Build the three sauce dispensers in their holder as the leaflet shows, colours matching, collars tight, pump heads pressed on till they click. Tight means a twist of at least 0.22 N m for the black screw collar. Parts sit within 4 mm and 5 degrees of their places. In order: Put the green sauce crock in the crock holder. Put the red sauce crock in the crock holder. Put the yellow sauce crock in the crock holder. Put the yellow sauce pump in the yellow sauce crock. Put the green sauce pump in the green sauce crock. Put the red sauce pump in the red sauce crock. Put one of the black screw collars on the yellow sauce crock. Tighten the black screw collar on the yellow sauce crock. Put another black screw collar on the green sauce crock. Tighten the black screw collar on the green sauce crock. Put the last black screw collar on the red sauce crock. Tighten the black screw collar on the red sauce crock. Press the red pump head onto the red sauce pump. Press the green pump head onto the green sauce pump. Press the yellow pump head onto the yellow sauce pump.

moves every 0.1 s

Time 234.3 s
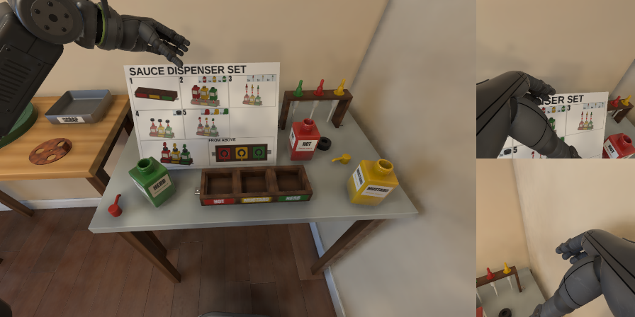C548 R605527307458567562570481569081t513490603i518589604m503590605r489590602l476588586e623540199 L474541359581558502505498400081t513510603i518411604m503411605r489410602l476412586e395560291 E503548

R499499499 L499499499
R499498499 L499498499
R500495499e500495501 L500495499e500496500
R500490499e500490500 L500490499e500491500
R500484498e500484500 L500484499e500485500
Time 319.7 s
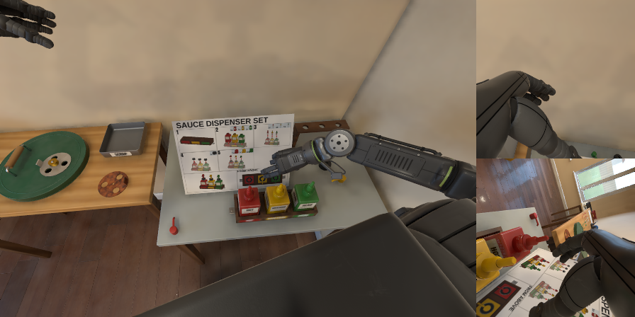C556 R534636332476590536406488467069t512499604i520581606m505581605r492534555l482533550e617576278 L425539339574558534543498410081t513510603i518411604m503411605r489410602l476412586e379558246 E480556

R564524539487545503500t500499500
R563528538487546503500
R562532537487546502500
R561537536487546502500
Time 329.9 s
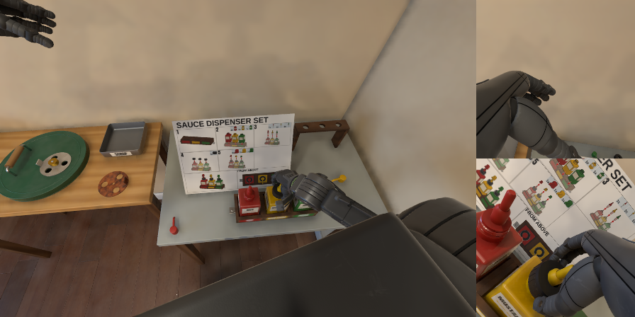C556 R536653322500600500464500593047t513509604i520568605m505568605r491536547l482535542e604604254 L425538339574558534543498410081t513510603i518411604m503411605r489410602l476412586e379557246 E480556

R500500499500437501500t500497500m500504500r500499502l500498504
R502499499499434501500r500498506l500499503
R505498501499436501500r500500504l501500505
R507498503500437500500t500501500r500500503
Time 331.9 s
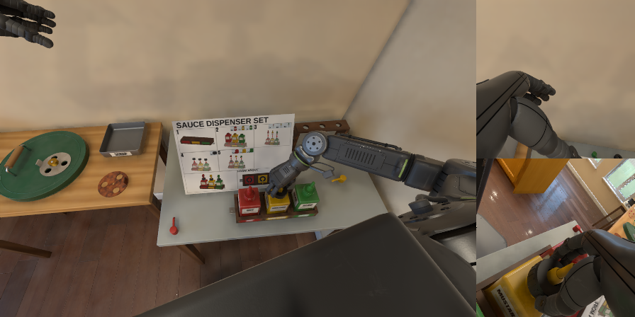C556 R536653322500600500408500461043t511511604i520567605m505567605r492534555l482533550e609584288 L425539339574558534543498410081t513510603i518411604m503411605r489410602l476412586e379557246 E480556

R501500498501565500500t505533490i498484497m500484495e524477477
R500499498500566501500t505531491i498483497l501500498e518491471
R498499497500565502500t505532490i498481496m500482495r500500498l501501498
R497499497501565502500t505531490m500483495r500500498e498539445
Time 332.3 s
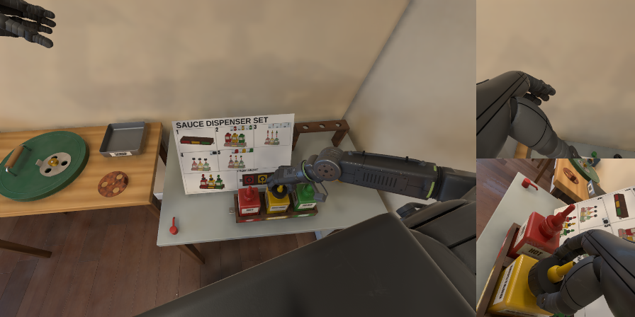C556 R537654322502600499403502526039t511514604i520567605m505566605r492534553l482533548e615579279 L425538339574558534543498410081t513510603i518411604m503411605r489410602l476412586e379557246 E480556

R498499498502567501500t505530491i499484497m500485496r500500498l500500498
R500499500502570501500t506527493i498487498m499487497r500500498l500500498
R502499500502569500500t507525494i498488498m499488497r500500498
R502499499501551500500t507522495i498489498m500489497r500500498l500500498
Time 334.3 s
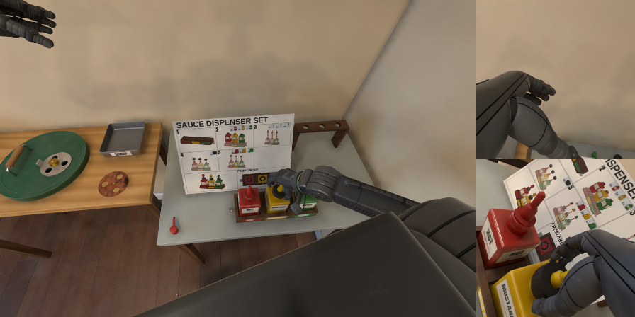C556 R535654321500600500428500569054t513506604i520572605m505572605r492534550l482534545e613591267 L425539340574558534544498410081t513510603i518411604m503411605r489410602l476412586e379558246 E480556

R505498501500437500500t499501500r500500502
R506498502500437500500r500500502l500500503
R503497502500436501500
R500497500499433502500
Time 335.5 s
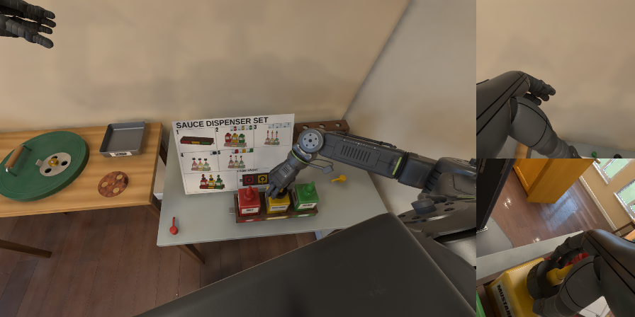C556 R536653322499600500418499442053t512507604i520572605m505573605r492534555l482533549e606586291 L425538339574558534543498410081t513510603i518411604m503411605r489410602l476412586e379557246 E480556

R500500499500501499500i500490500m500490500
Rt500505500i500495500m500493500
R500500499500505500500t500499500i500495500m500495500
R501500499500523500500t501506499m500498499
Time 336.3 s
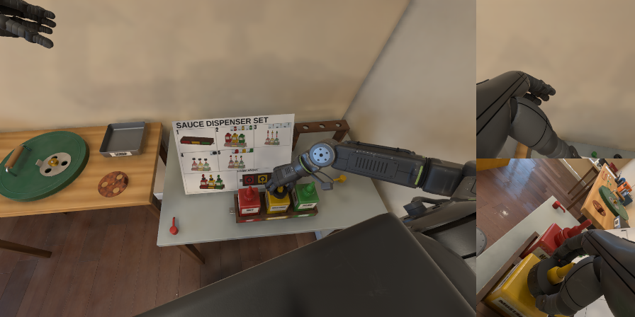C556 R536654322502600500400502498040t512512604i520565605m505565605r492534553l482533548e613579285 L425538339574558534543498410081t513510603i518411604m503411605r489410602l476412586e379557246 E480556

R498499497500567502500r500500498l500500498e509519454
R498499497501567502500t505531491r500500498
R499499499502569501500t505530492i499484497m500485496r500500498l500500498
R502500500502570500500t505528493i499486497m501487496r500500498
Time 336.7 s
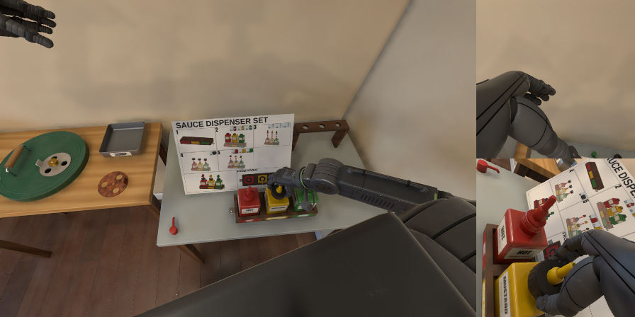C556 R535654321500600498426501567040t511512604i520564605m504564605r492534551l482533546e613589267 L425538339574558534543498410081t513510603i518411604m503411605r489410602l476412586e379557246 E480556

R503500500502568500500t505525495i499488498m501489498r500500498l500501498
R502499499501549500500t505523496i498489498m500490498r500501498
R501499499501528499500t504521497i498490499m500491498
Rt504519497l500501499
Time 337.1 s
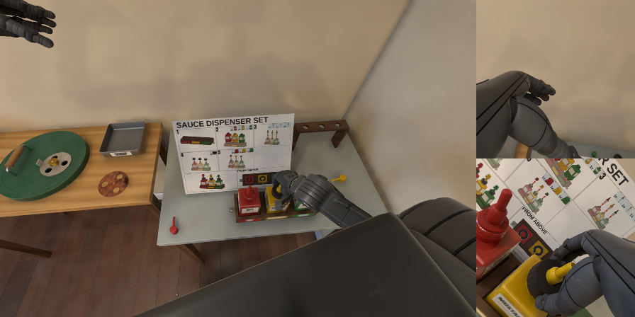C556 R536653322499600500475500597040t512512604i520565605m505564605r492534549l482534544e599608249 L425538339574558534543498410081t513510603i518411604m503411605r489410602l476412586e379557247 E480556

R501500500t503518497i499490499m500491498r499501499
Ri499490498
R501500499500500500500t503521496i499488498m500490497
Rt503523495i499487497m500489497r500501499
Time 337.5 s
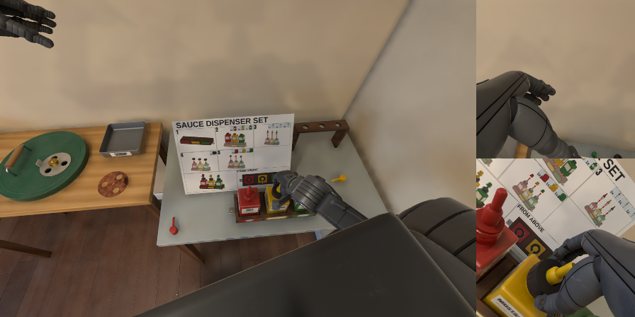C556 R536654322500600500480500598041t513512604i520565606m505564605r491535548l482535543e597609248 L425539339574558534543498410081t513510603i518411604m503411605r489410602l476412586e379557246 E480556

Rt503524495m500488497
Rt503525494
Rt501513498i499493499m500494498
Rt500501500i500500501m500501500r500499500
R500499499500498500500t500499500i500501500
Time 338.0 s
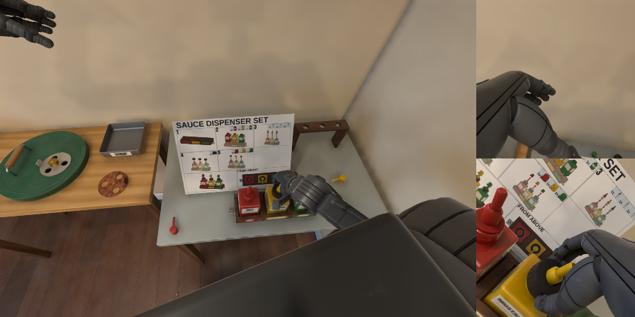C556 R536654322500600500480500598043t512510604i521566606m505565605r492535547l482535543e598609248 L425539339574558534543498410081t513510603i518411604m503411605r489410602l476412586e379557246 E480556

R500499499500497500500t500499500i500502500m500502500
R499500499500485500500t500498500i500502500m500502500
R499500499500465500500t500497500i500503500m500503500
R500500499500447500500t501495500i500505500m500506500r500500501l500499502
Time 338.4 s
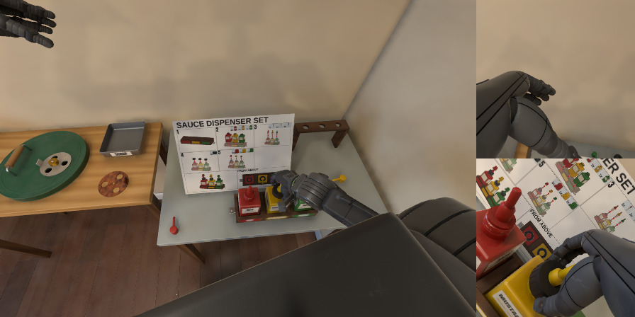C556 R536654322501600500457500590048t512508604i521569606m505569605r492535547l482535543e603605252 L425539339574558534543498410081t513510603i518411604m503411605r489410602l476412586e379557246 E480556

R500499499500437501500t500497500r500499505l500498503
R502499499500434501500t500499500m500503500r500499504l500498505
R504498500500436501500l500500503
R507498502500437500500r500500502l500500503e501464551
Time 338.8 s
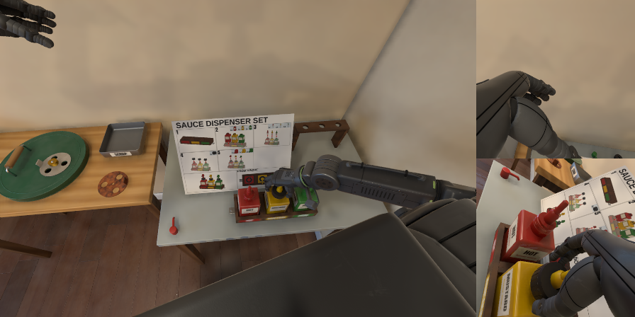C556 R535654321501600500407501537054t512506604i520572606m505572605r492534551l482533548e615583276 L425539339574559534544498410081t513510603i518411604m503411605r489410602l476412586e379557246 E480556

R505497502500437501500
R501497500499434502500r500500502
R498496498499432503500i499500500r500500502l501500501
R498497499499441502500
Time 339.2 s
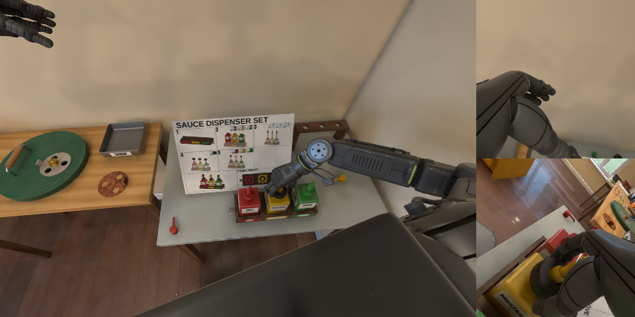C556 R536654322501600501407501464054t512506604i520572606m505572605r492534554l482533549e610583286 L425538339574558534544498410081t513510603i518411604m503411605r489410602l476412586e379557246 E480556

R498497499499461502500r500500502
hold
hold
hold
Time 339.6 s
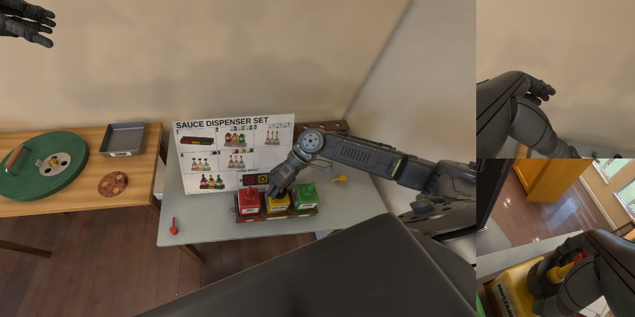C556 R536653322499600500418499442054t512506604i520572606m505572605r492534555l482533550e606587290 L425538339574558534543498410081t513510603i518411604m503411605r489410602l476412586e379557246 E480556

hold
Rt500502500m500498500
R500500499500501499500t500508500i500494500m500492500
Rt500507500i500493500
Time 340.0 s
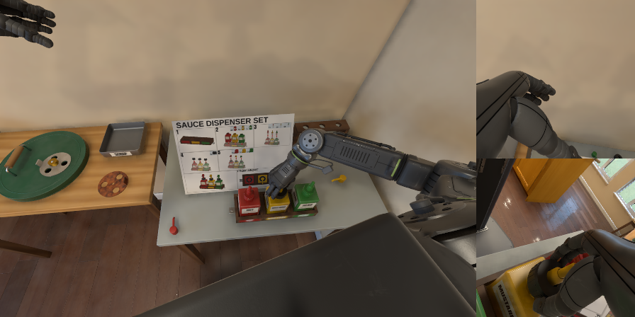C556 R536653322500600500418500443046t513510605i520570606m505568606r492534555l482533550e605587290 L425538339574558534543498410081t513510603i518411604m503411605r489410602l476412586e379557246 E480556

R500500499500505500500t500509499i500497499m500496499r500500499
R501500499500523500500t501520497i500493499m500492498r500500498l500500498
R501500499500544500500t503531492i499487498m500487496
R501500499500559500500t503531491i499486498m499485496r500500497
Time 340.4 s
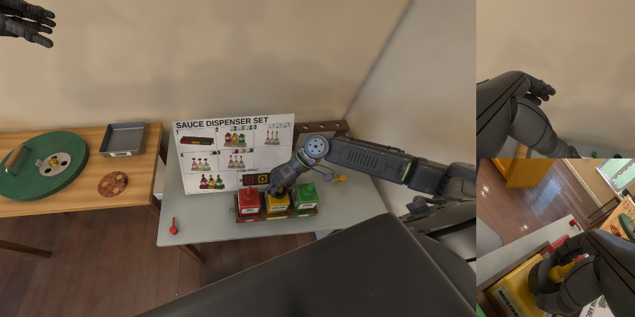C556 R536654322501600500405501470040t512514604i520567605m506567605r492534553l482533548e609585287 L425538339574558534543498410081t513510603i518411604m503411605r489410602l476412586e379557246 E480556

R501500499500565500500t503532490i498483497m499482495l500500498
R499500498500566501500m499481495r500500498e518489473
R498500498501565501500r500500498l501500498
R497499498501565502500t503529491m500482495r500500498l501501498e497540443
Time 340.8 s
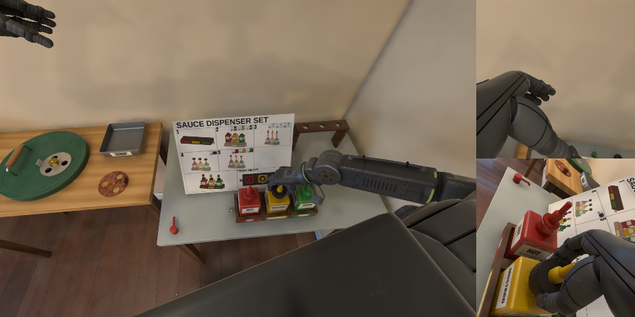C556 R536654322501600499410501543040t511513604i519566605m504566605r492534551l482533546e615580279 L425539339574558534543498410081t513510603i518411604m503411605r489410602l476412586e379557246 E480556

R499499500501567501500t504528492i499487498m500485496r500500498
R502500500501569500500t505526494i499489498m500488497r500500498l500500498
R503500500502568499500t505524494i499491498r500501498l500500498
R502499499502551499500t504523495i499491499m500489497
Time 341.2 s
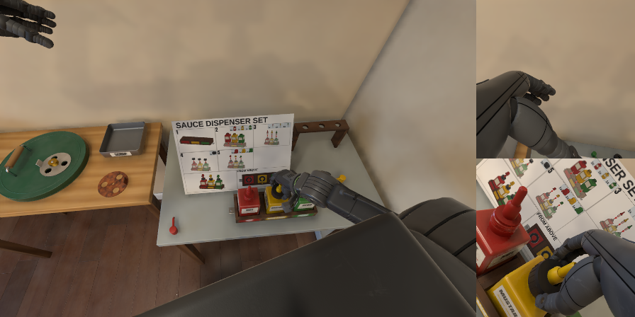C556 R536654322499600499463500593040t512513604i520566605m505566605r492534548l482534544e606601256 L425538339574558534543498410081t513510603i518411604m503411605r489410602l476412586e379558246 E480556

R501499499501530499500t503522496i499491499m500490498l500501499
Rt502522495i499490499m500489497r499501499
Rt502523495m500488497
hold
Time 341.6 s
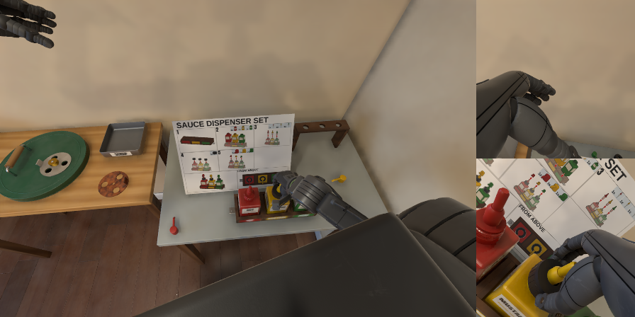C556 R536654322500600500480500598041t513513604i520566605m505566605r491535547l482535543e598609248 L425539339574558534543498410081t513510603i518411604m503411605r489410602l476412586e379557246 E480556

Rt502525494i499488498r500501499
Rt502522495i499490498m500489497
Rt501509499i500496500m500495499
R500499500500499500500t500499500i500501500m500501500r500499500
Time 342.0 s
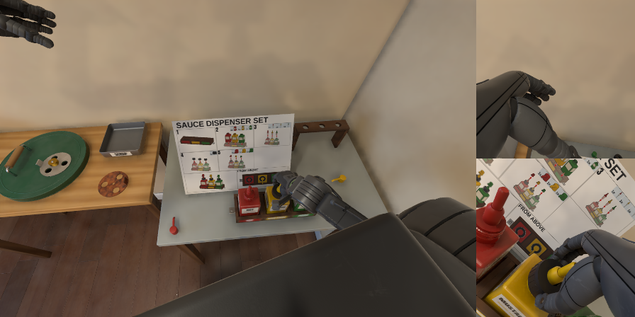C556 R536654322500600500480500598042t512512604i520567605m505566605r492536547l482535543e598609248 L425539339574558534543498410081t513510603i518411604m503411605r489410602l476412586e379558246 E480556

R500499500500498500500t500499500i500501500
R500500500500495500500t500499500i500502500m500502500
R500500499501479500500t500499500i500503500m500502500
R500500499501459500500t501496500i500505500m500505500r500500501
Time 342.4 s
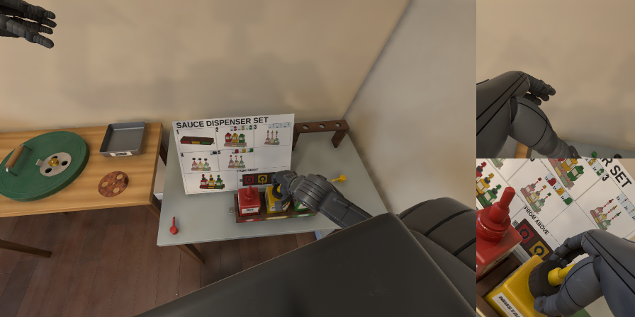C556 R536654322500600500467500594047t513509605i520569605m505569605r492535547l482535543e600607250 L425539339574558534543498410081t513510603i518411604m503411605r489410602l476412586e379558246 E480556

R500500499500443500500t501495500r500498502l500498502
R500499499499436501500i500502500r500499505l500498504
R503499499499435501500t500499500l500499503
R506498501499436501500r500500503l500500502e511445565
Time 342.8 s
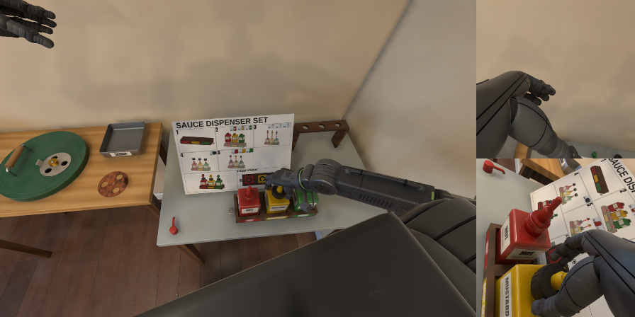C556 R535655321501600500412501548054t513505605i520572605m505572605r492533552l482533546e614586272 L425539339574558534544498410081t513510603i518411604m503411605r489410602l476412586e379558246 E480556

R507498502500437500500r500500502l500500501
R504497501500436501500r500500502l500500501
R500496499500433502500l500500501
R498497498499432503500r500500502l500500501
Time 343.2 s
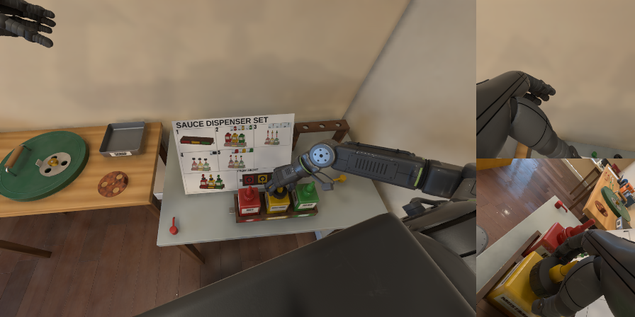C556 R537654322502600501403502477054t513506605i520572605m505572605r492533554l482533547e612581285 L425538339574558534544498410081t513510603i518411604m503411605r489410602l476412586e379557246 E480556

R498497499499447502500l501500501
R498498499498468501500l501500501
Rl500500501
Rl500500502
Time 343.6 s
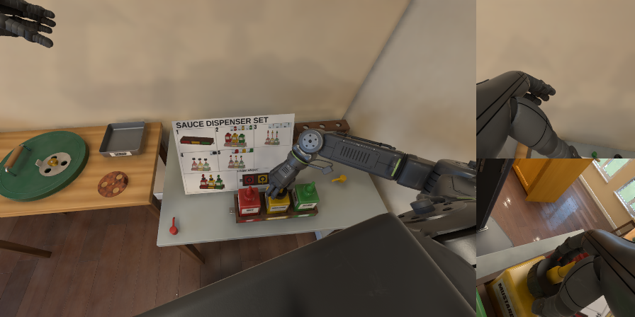C556 R536654322500600500418500443054t513506605i520572605m505572605r492533555l482533549e606587290 L425538339574558534543498410081t513510603i518411604m503411605r489410602l476412586e379557246 E480556

hold
hold
Rt500504500i500496500m501496500
R500500499500501500500t500510500i500491500m501490500
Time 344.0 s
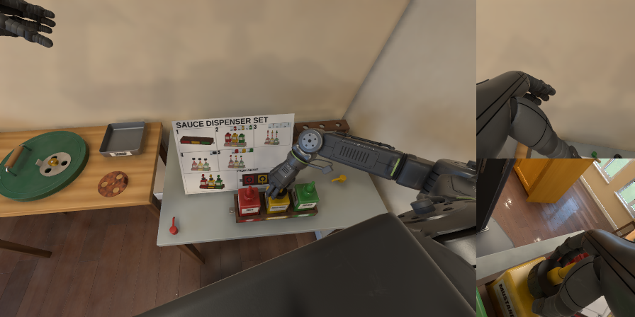C556 R536654322500600500418500442050t513508605i520570605m505570605r492533555l482533550e605587290 L425538339574558534543498410081t513510603i518411604m503411605r489410602l476412586e379557246 E480556

Rt500504500i500498500m500498500
R500499499500505500500t500515498i500493499m500493498r500501499l500500498
R501499499501523500500t501526494i499488498m499489496r500500498
R501500499501544500500t502533491i499484497m499485496r500500497l501500498
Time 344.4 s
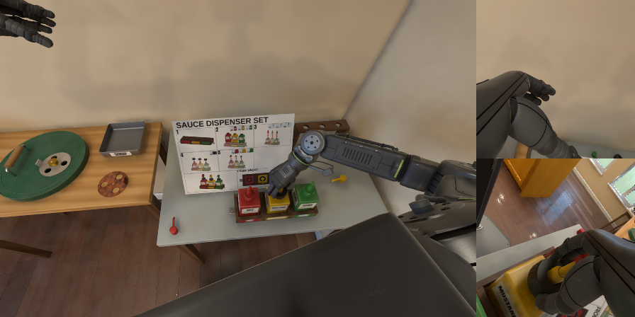C556 R536654322500600500411500454041t512513604i520567605m505566604r492534554l482533548e607586289 L425538339574558534543498410081t513510603i518411604m503411605r489410602l476412586e379557246 E480556

R501500499501559500500t503531491l501500498
R501500499500565500500t504532490i498482496m500483496r500500498
R499500498500566501500i498481496r500500498l500500498e518489473
R498500498500565502500t504529491i498482497m500484496r500500498l500500498e509513461
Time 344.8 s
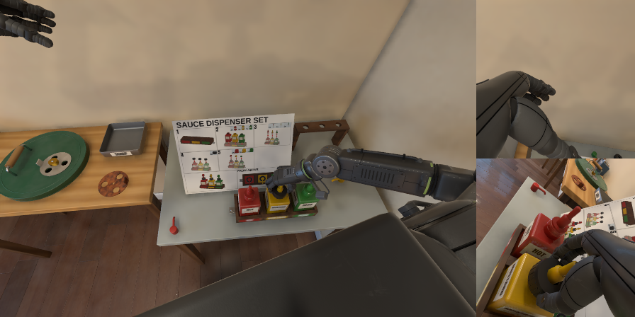C556 R537654322502600499403502526039t511514604i521566605m505566605r492533551l482533546e615579283 L425538339574558534543498410081t513510603i518411604m503411605r489410602l476412586e379557246 E480556

R497499498501565502500t504528492i498484497m500485496r500500498
R499500499501567502500t505526493i498487498m500488497r500500498l500501498
R501500499502569500500t507524495i498489499m500490498r500501498
R502500499501568499500t507523495i498490498m500491498l500501498
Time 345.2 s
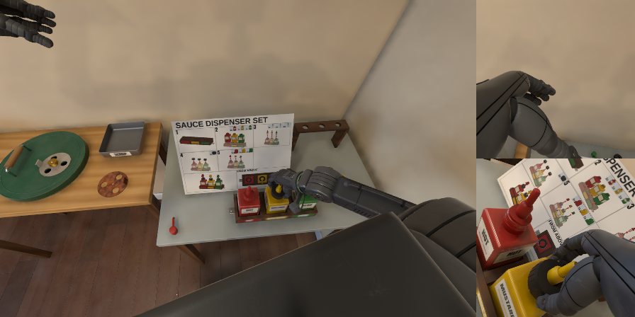C556 R535654322499600499447500585040t511513604i520565605m505565605r492534549l482534544e610595262 L425538339574559534543498410081t513510603i518411604m503411605r489410602l476412586e379557246 E480556

R502499499501551499500t507522495
R501500499501530499500t505521496i498490498r500501499l500501499
Rt504522496i499489499
Rt503524494i499487498m500489497
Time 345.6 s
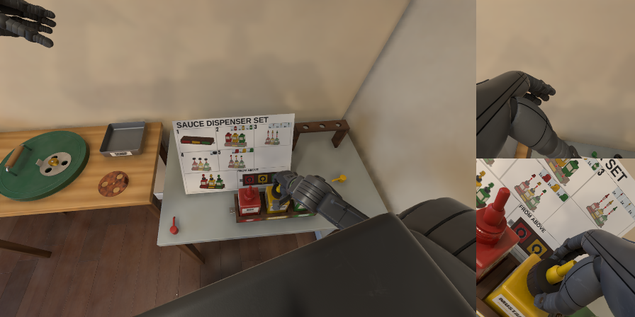C556 R536654322500600500480500598040t514512604i520566605m505565605r492535548l482535543e599608249 L425538340574558534543498410081t513510603i518411604m503411605r489410602l476412586e380557246 E480556

Rt503526494r499501499
hold
Rt503522495i498489498m500491498
Rt501509499i499495499m500496499
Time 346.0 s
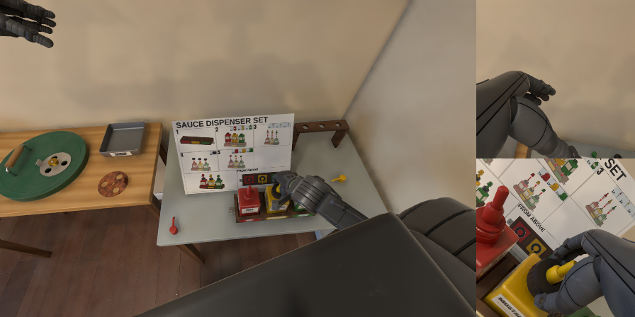C556 R536654322500600500480500598040t514513604i520566605m505565605r491536547l482535543e598609249 L425538339574558534543498410081t513510603i518411604m503411605r489410602l476412586e379557246 E480556

R500499499500499500500t500499500i500501500m500501500r501499500
R500500499500498500500t500499500
R500500499500495500500t500499500i500502500m500502500
R500500499500479500500t500498500i500502500m500502500
